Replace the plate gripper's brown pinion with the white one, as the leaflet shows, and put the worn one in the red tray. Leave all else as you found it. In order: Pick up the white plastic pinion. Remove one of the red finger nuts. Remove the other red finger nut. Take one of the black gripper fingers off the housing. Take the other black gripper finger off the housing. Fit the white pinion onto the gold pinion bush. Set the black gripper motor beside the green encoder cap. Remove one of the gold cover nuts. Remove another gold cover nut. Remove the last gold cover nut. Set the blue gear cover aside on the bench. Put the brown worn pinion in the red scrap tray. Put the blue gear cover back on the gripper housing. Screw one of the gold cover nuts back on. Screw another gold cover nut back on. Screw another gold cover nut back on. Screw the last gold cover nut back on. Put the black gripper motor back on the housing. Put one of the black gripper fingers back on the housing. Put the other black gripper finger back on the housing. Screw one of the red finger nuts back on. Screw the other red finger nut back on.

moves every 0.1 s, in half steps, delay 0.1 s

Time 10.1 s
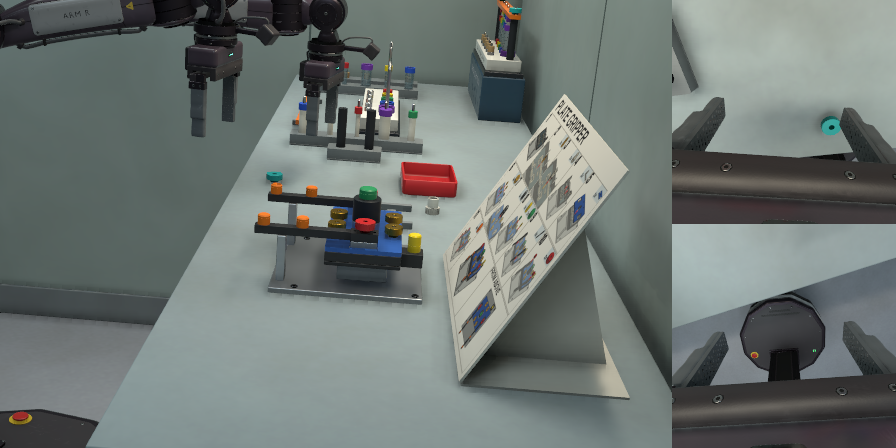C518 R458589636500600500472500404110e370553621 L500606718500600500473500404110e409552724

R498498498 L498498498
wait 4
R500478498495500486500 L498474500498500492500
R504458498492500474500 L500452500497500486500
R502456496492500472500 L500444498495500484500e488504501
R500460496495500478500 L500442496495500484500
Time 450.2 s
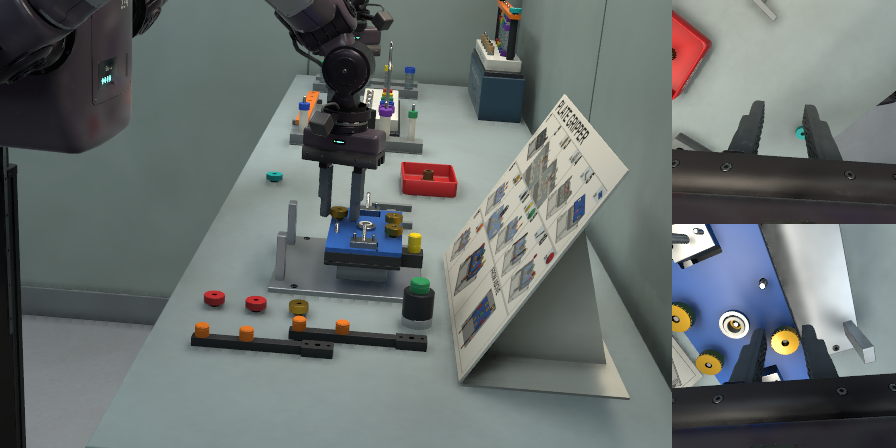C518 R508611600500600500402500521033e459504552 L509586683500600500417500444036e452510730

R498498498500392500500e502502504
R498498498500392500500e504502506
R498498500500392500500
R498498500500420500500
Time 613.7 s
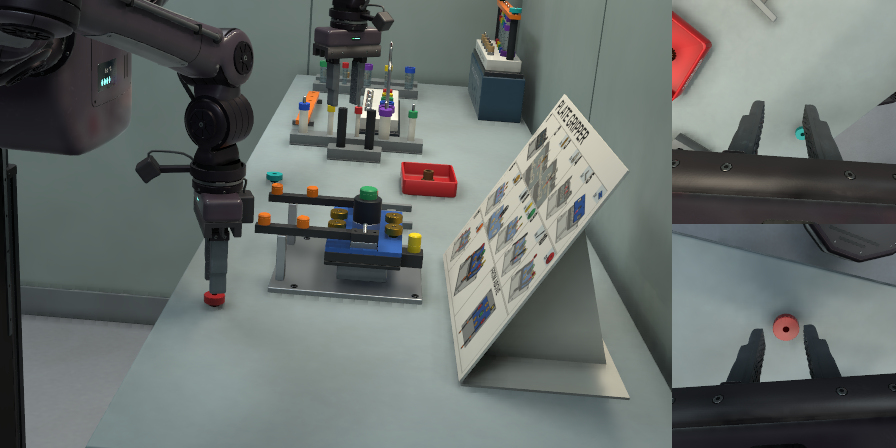C518 R469622554500600500475500597036e427524499 L509586682500600500417500444036e452511730

hold
hold
R500500502
R500500504
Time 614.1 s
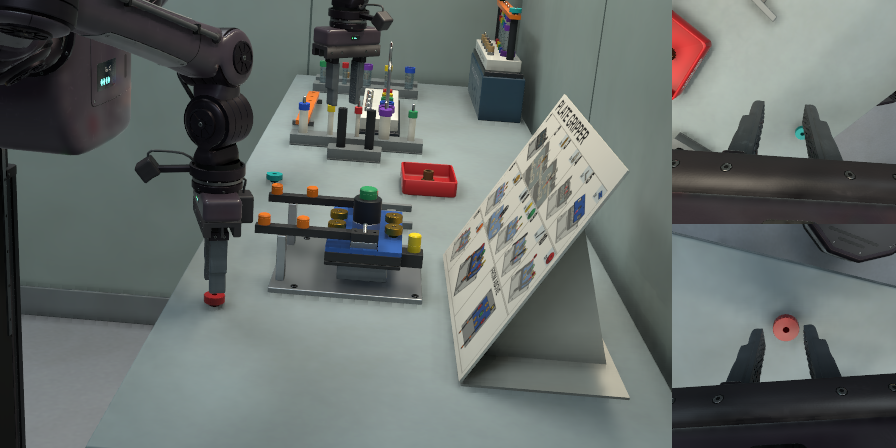C518 R469621554500600500476500597036e427524499 L509586682500600500417500444036e452511730

hold
hold
hold
R496514500
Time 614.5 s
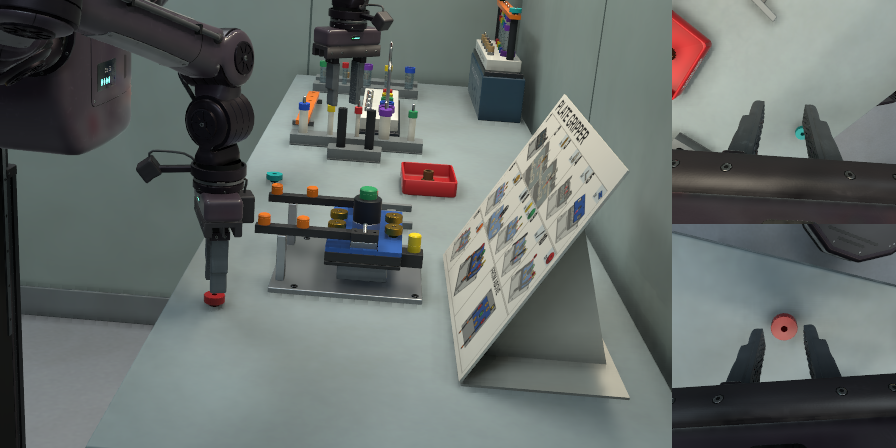C518 R469622554500600500476500597036e428524500 L509586682500600500417500444036e452511730

R496530500e514522499
R498530500e516522501
R498522500e510520499
R498510502e506514498
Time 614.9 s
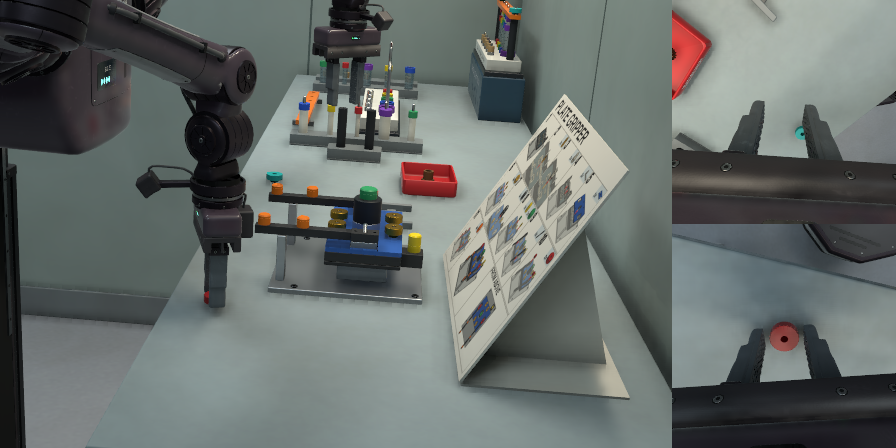C518 R469627554500600500476500597036e430527499 L509586682500600500417500444036e452510730

R498502500
hold
hold
R498498500500500500464
hold
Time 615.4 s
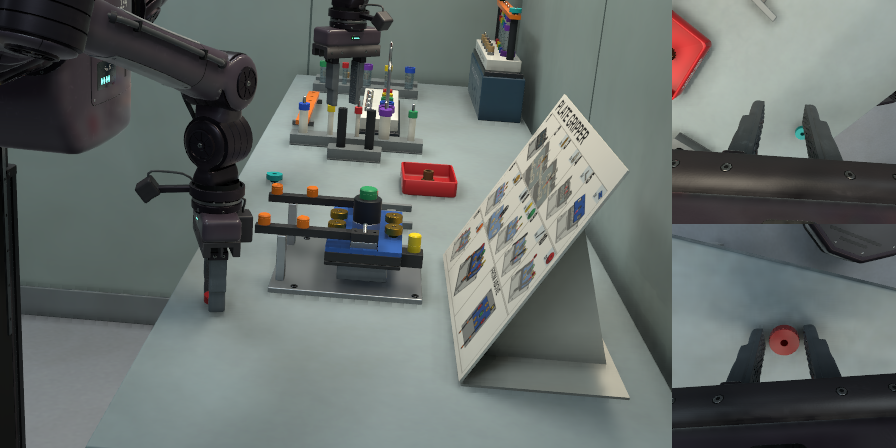C518 R469628554500600500476500597036e430529499 L509586682500600500417500444036e452510730

hold
hold
hold
hold
R498496502500498500500
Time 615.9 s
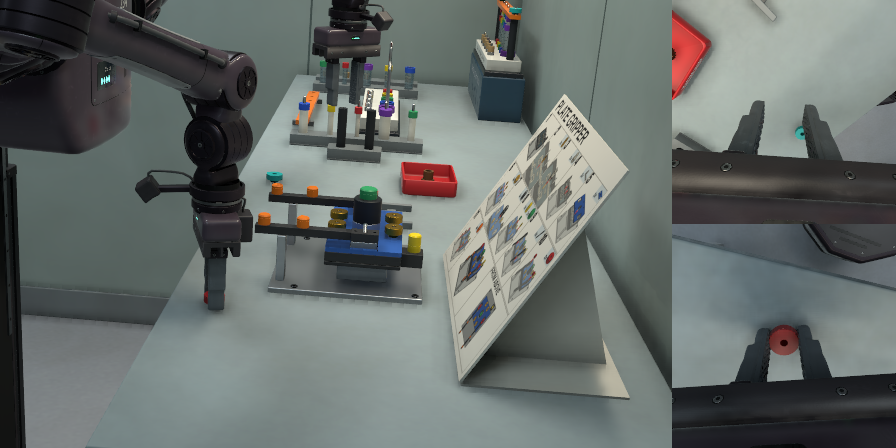C518 R469628554500600500476500597026e430528499 L509586682500600500417500444036e452510730

R498474502500482500500
R502448500498462500500
R510426505498444500500
R519416509500432500500
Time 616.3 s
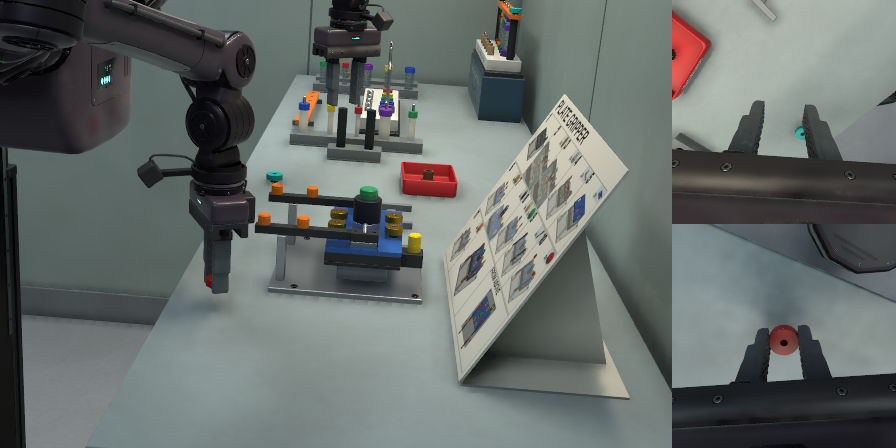C518 R469620554500600499457501590026e428526499 L509586682500600500417500444036e452510730

R537420517500430500500e512452525
R554430524500430500500e531448538
R572442529500428500500e548454552
R580458532500428502500
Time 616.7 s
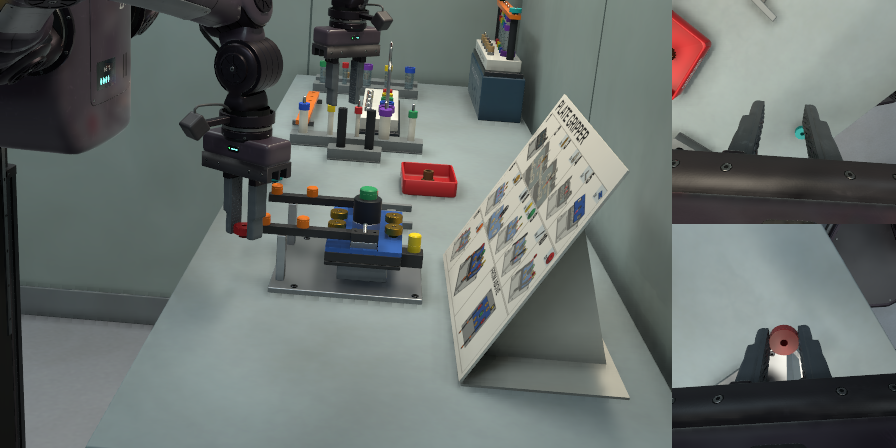C518 R479603559501600500416501555026e430516504 L509586682500600500417500444036e452510730

R586472535500428500500
R587482537500428498500
R586492537500430498500
R586498535500430498500
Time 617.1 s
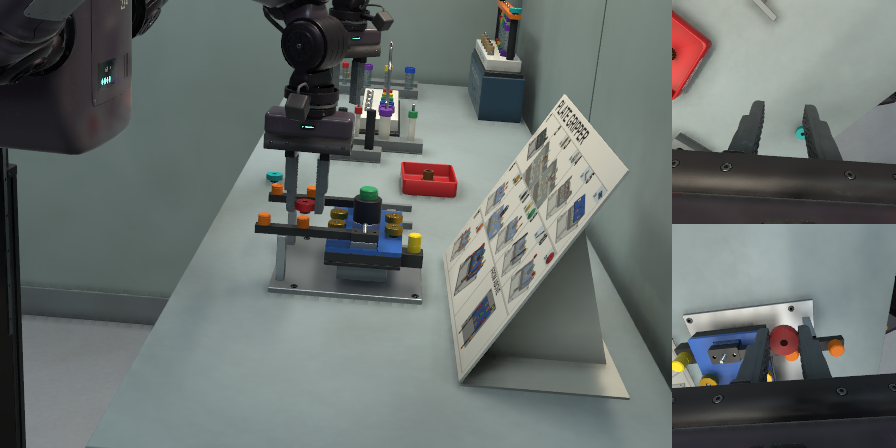C518 R499598567500600500400500503026e443509517 L509586682500600500417500444036e452510730

R578504532500428500500e551490574
R562508525500430500500e539492567
R541516517500446498500
R521520508500464498500
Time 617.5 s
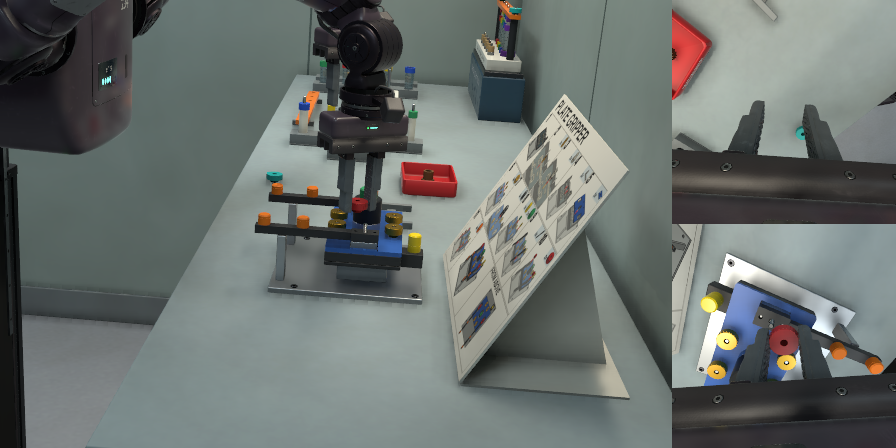C518 R515600574500600500412499452026e453507533 L509586683500600500417500444036e452510730

R506512500500482498500
R498504498
hold
hold
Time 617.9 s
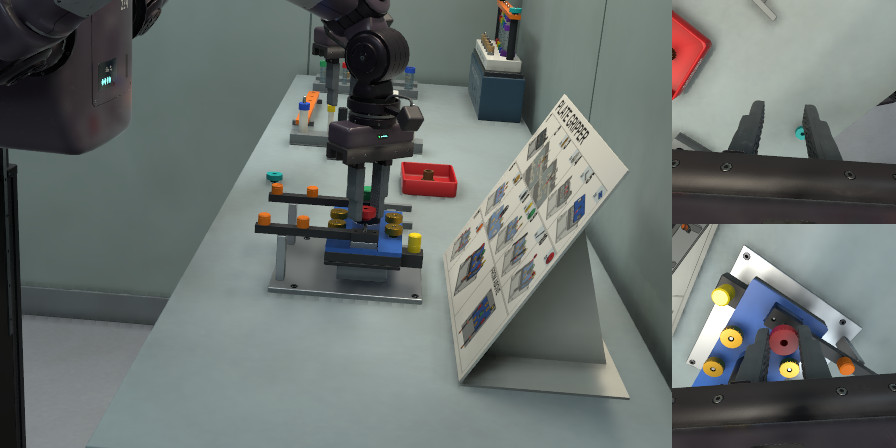C518 R517602575500600499418500442026e456508536 L509586682500600500417500444036e452510730

hold
hold
hold
R496498496
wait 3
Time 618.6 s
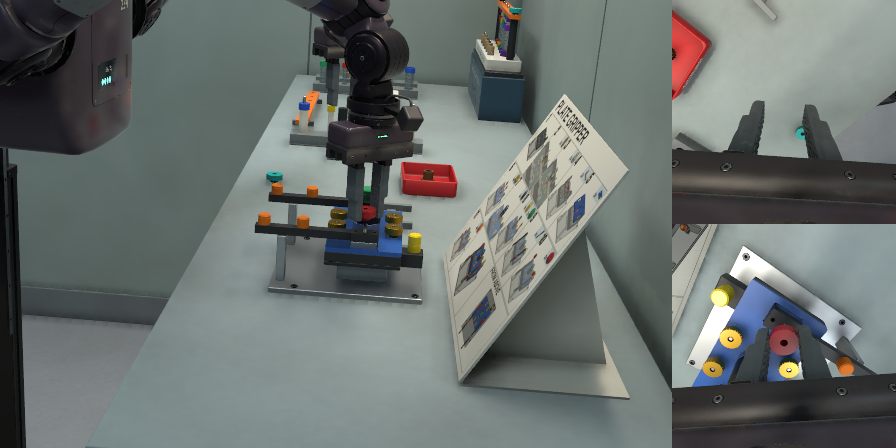C518 R517602574500600499418500442026e455508535 L509586683500600500417500444036e452510730

R498502498
R498506498
R498508498502498500500
R498508498
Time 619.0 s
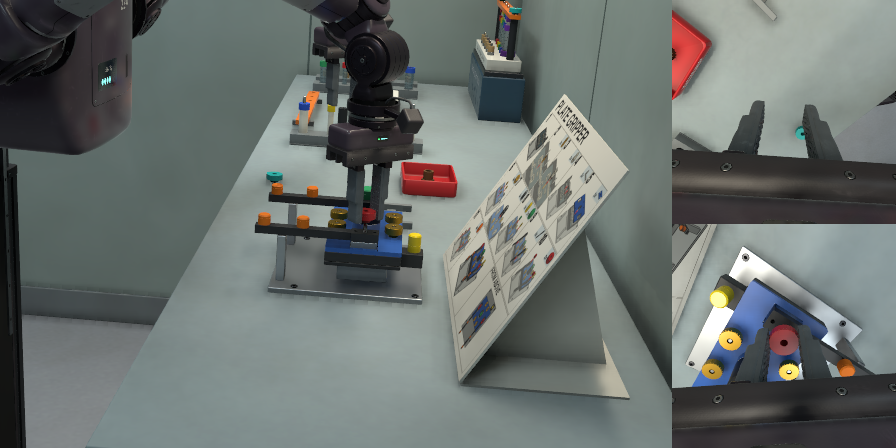C518 R517603574500600500418500442026e456508535 L509586683500600500417500444036e452510730

R496508498
R496510500
R496510500
R498508498
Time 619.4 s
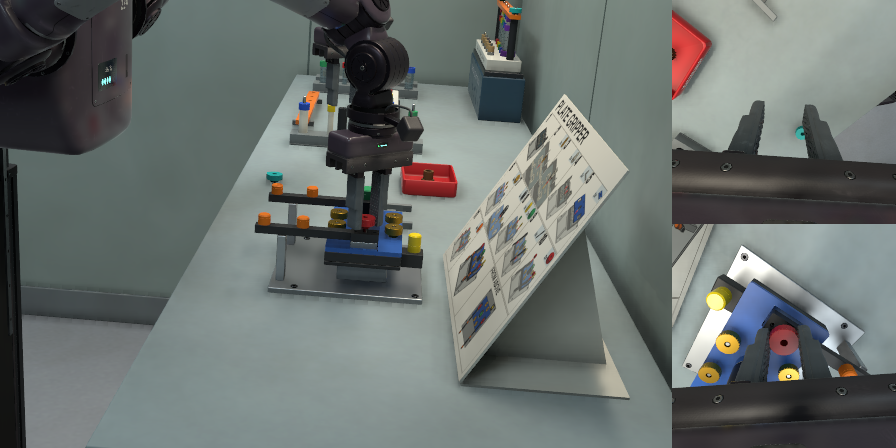C518 R517605574500600500419500442026e456509535 L509586683500600500417500444036e452510730

R498498498
hold
hold
hold
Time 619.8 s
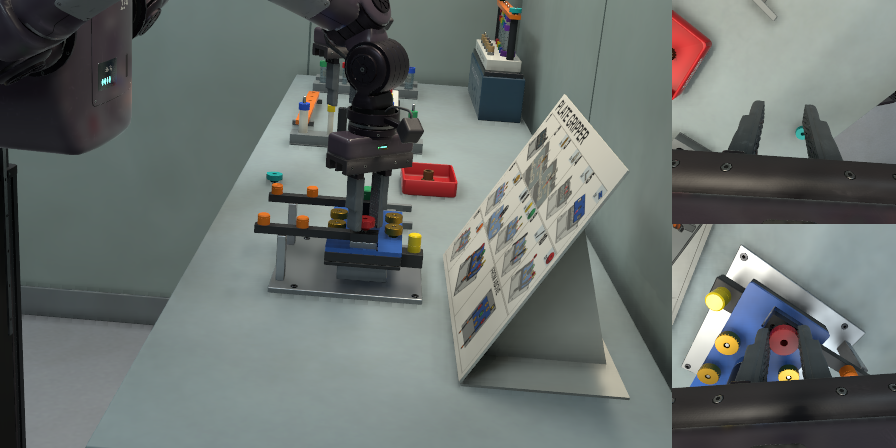C518 R517606574500600500419500442026e456510535 L509586683500600500417500444036e452511730

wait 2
R498500500500548500500
R498500498500594500500
R496500498500608500500
R496500498500608500500
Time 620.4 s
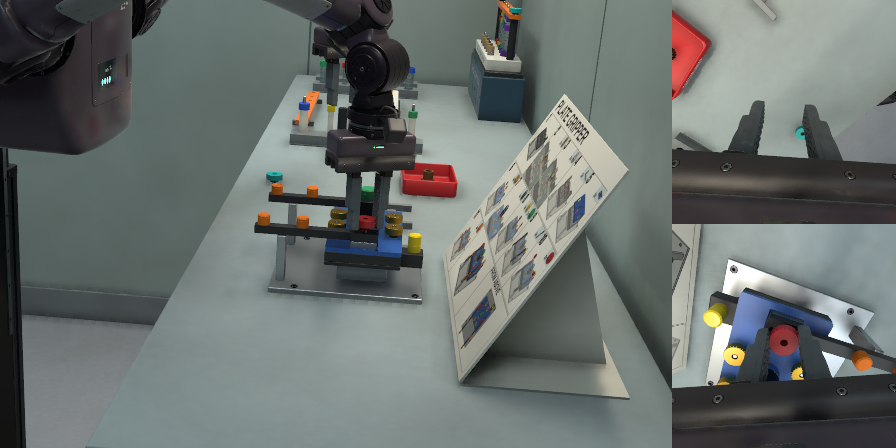C518 R517606574500600500404500473026e457512534 L509586683500600500417500444036e452510730

R498500498500608500500
R498500498500608498500e506512500
R498500498500610498500e504502504
R496500498500610500500e504502504
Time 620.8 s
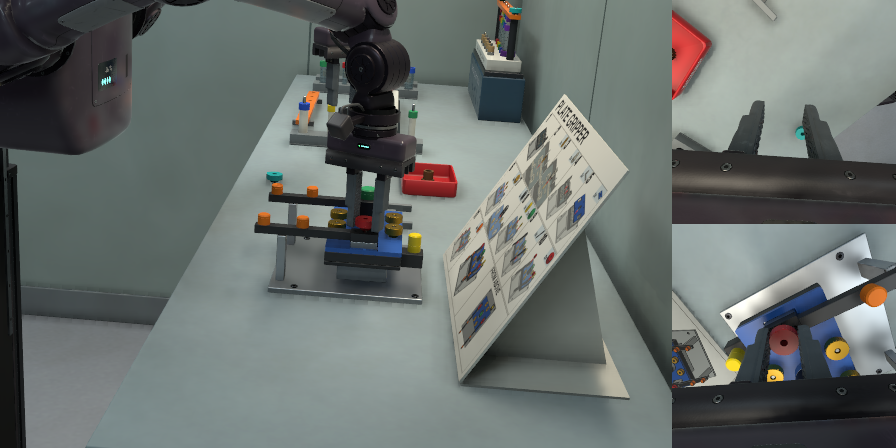C518 R517606574500600500415500553026e458516531 L509586683500600500417500444036e452511730

R498500498500608500500e506504504
R498500498500608500500e503498508
R496500498500610500500
R496500498498610500500e504502504
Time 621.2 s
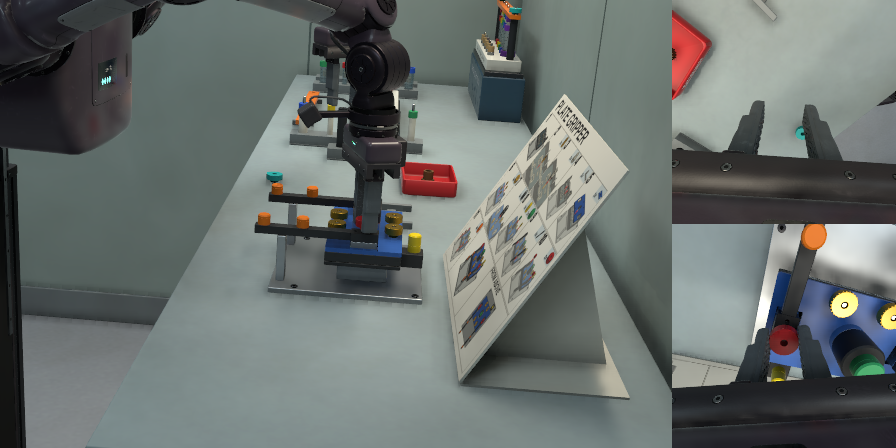C518 R517606574500600500483500598026e458516532 L509586683500600500417500444036e452510730

R498500498500608500500e506502506
R498500498500608500500e504500506
R498500498498610500500e506504506
R498500498498610500500e504500506
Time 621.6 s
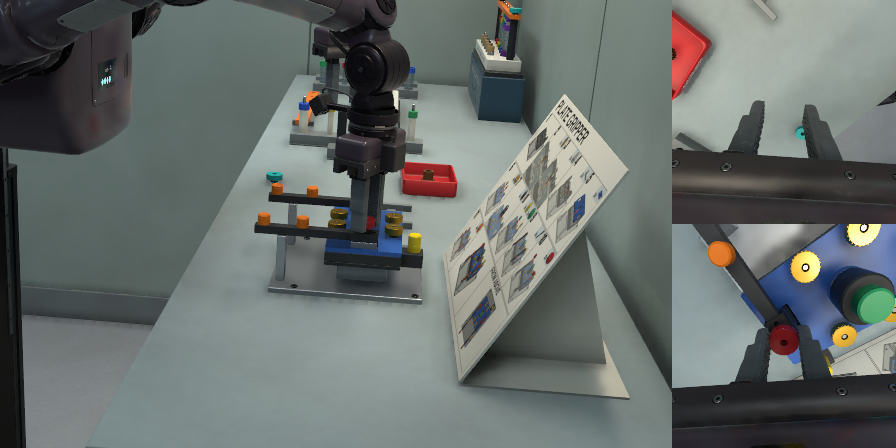C518 R517606574500600500561500579026e458516531 L509586683500600500417500444036e452510730

R496500498500610500500e504504504
R496500498500608500500e504502504
R496500498500608500500e504502504
R496500498500610500500e504500506
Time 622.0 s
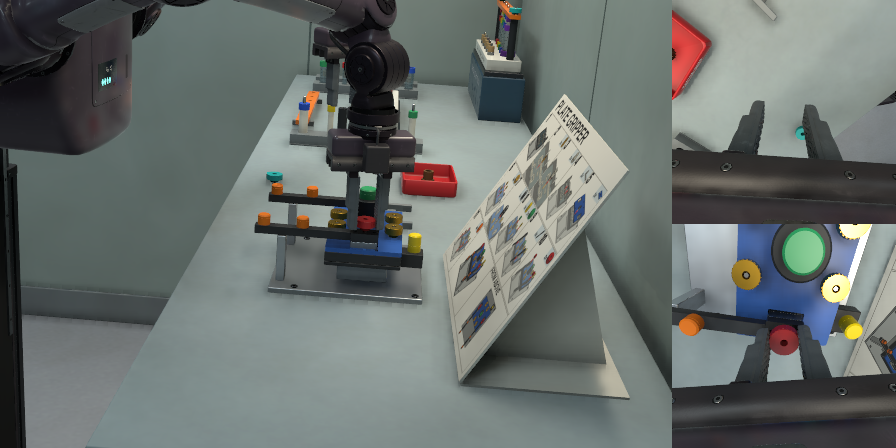C518 R517606574500600500600500507026e458517531 L509586683500600500417500444036e452510730

R496500498500610500500e504502506
R496500498500610500500e504500506
R496500498500610500500e506504504
R496500498500608500500e506504504
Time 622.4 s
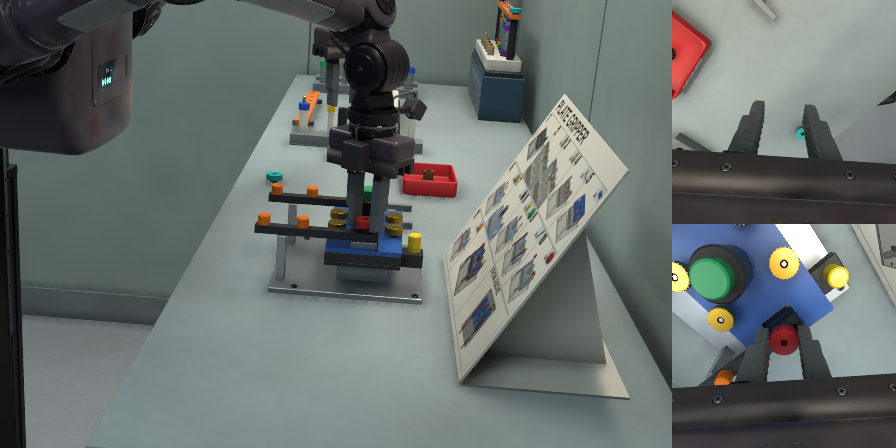C518 R517606574500600500572500431026e458516531 L509586683500600500417500444036e452511730

R496500498500608500500
R496500498500602500500e506516498
R498500498500562500500
R498500498500522500500
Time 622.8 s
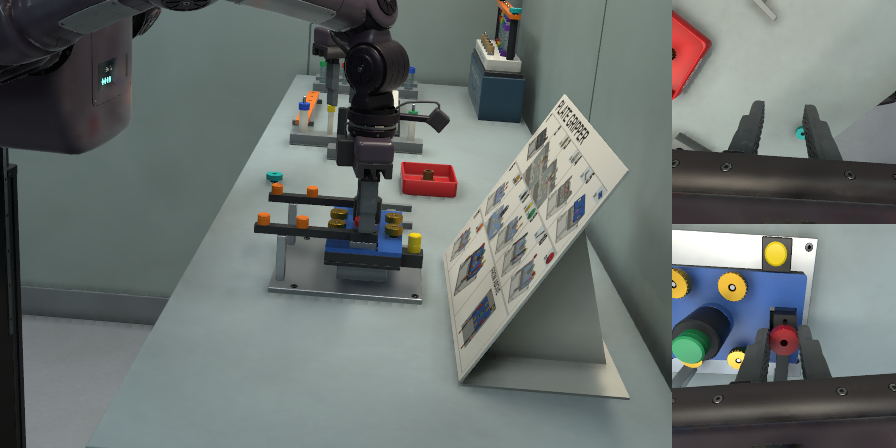C518 R517606574500600500499500400026e459518531 L509586683500600500417500444036e452510730

hold
hold
R498500498500498500515
R498500498500498500507
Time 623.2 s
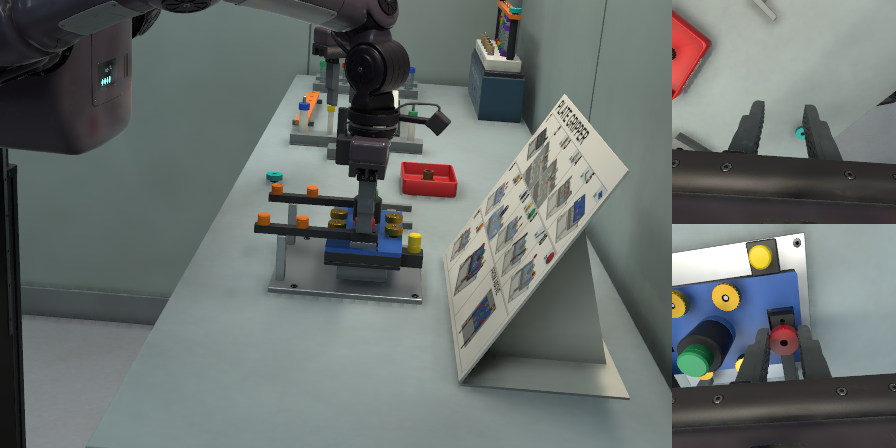C518 R517606574500600500490500401026e459518531 L509586683500600500417500444036e452510730

hold
hold
hold
hold
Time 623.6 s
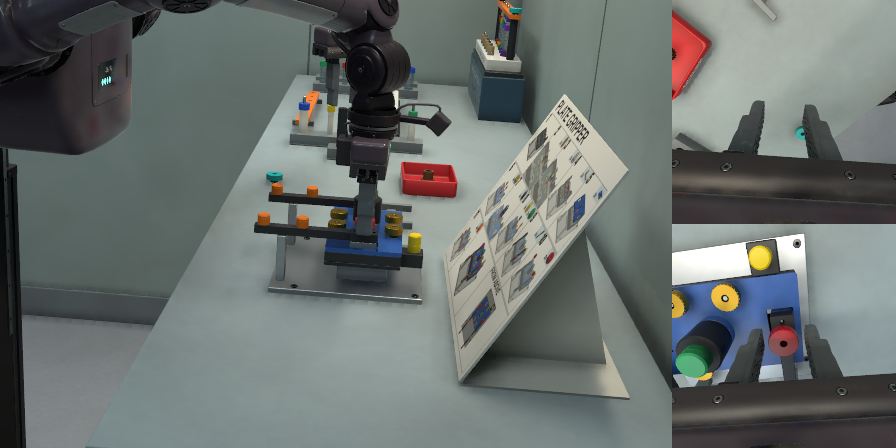C518 R517606574500600500490500400033e459518531 L509586683500600500417500444036e452511730

R496498500500494500500
R496498500500454500500
R496498500500412500500
R498498498500394500500e497478514
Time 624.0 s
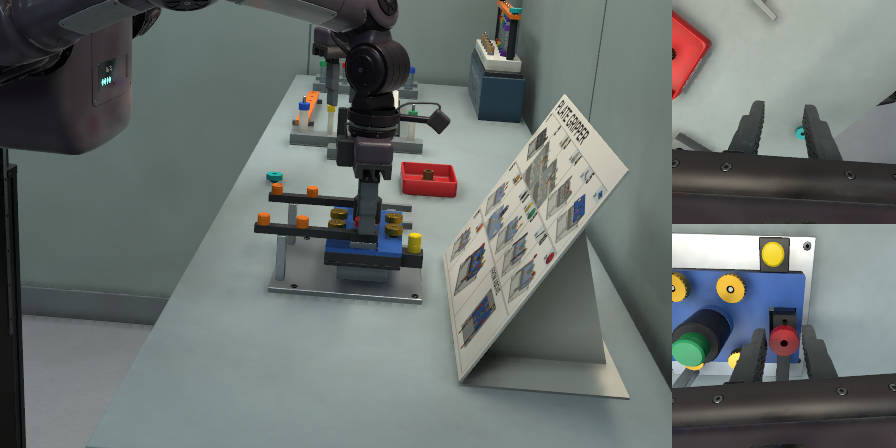C518 R517606574500600500515500401033e459518531 L509586683500600500417500444036e452511730

R498498498500392500500
R498498498500392500500
R498500500502392500500e495478518
R498498500502392500500e497484514
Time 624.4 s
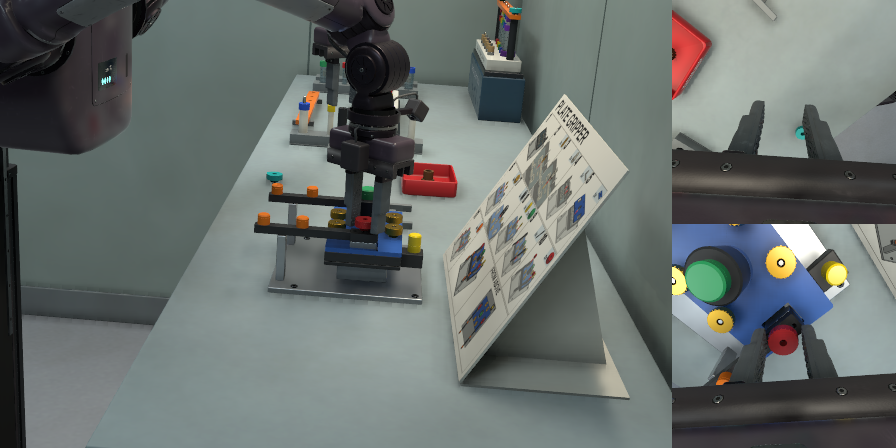C518 R517606574500600500583500444033e458513533 L509586683500600500417500444036e452510730

R496498498500390500500
R496498498500390500500e504502502
R498498498500392498500
R498500498500392498500e504504502
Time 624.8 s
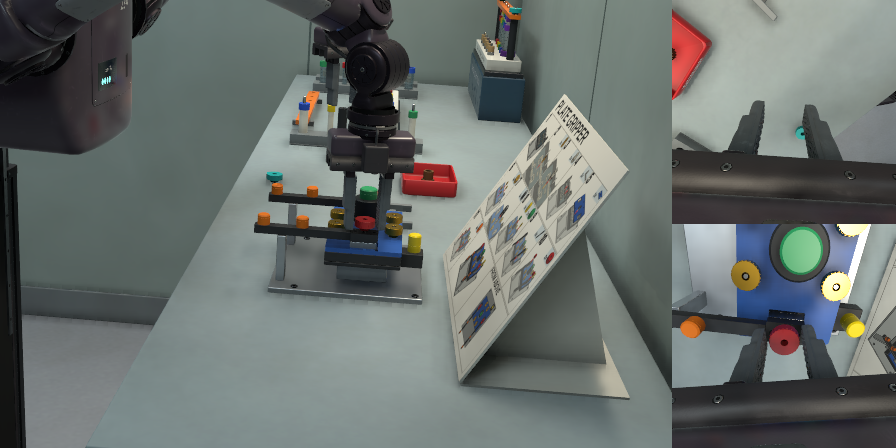C518 R517606574500600500597500524033e457510535 L509586683500600500417500444036e452510730

R496500500500390500500e506508502
R496498498500392500500
R498498498500392500500e504504504
R498498500500390500500
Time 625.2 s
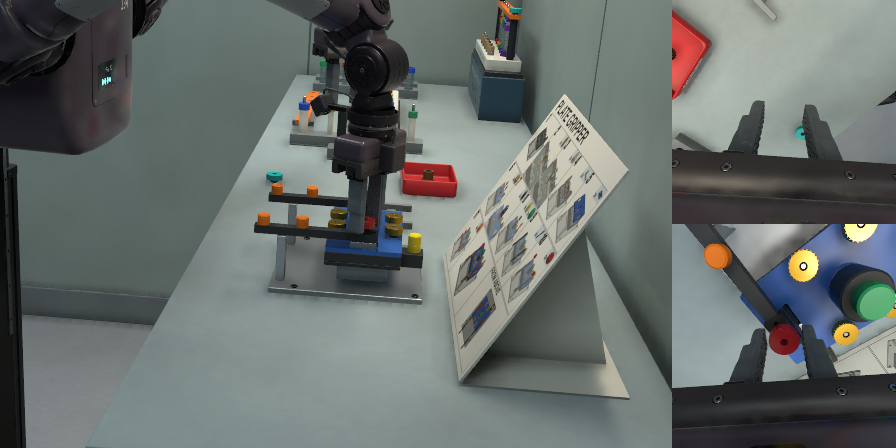C518 R517606574500600500548500588033e456510535 L509586683500600500417500444036e452510730

R498500498500390500500e504504502
R498498498500392500500e506508500
R496498498500392500500e504504502
R496498500500392500500e504504502
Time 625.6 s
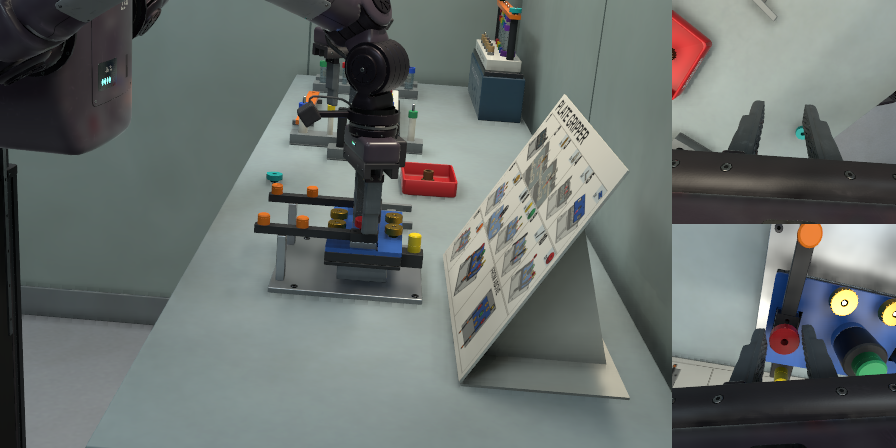C518 R517606574500600500467500594033e457511535 L509586683500600500417500444036e452510730

R498498500500392500500
R498500498500390500500e504502504
R498498498500390500500e506508500
R498498498500392500500e504504502
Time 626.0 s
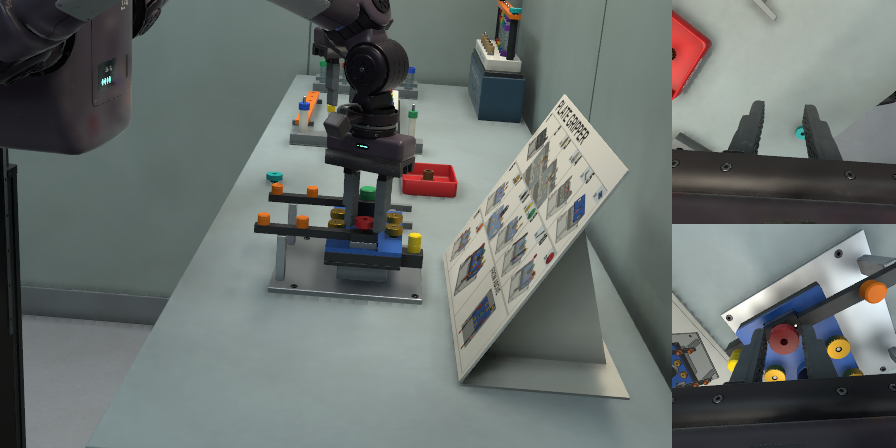C518 R517606574500600499407500538033e457510535 L509586683500600500417500444036e452510730

R496500498500392500500e504504504
R496500500500392500500
R498498500500398500500
R498498498500436500500
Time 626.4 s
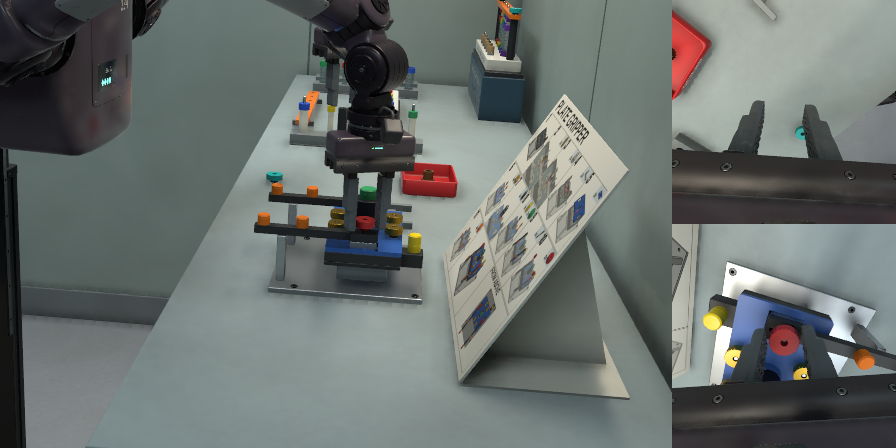C518 R517606574500600500409500458033e456510535 L509586683500600500417500444036e452511730

R496498498
hold
R498498498500500500500
hold
hold
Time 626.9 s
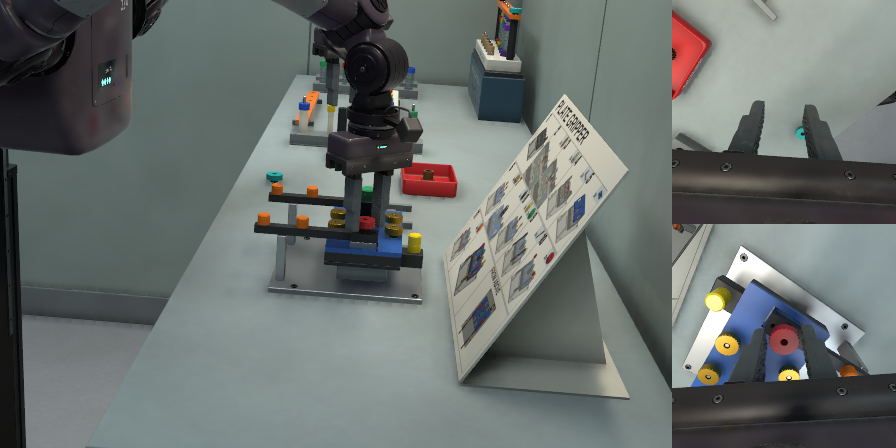C518 R517606574500600500419500442033e456508536 L509586683500600500417500444036e452511730

R496500498500500500467
hold
hold
hold
hold
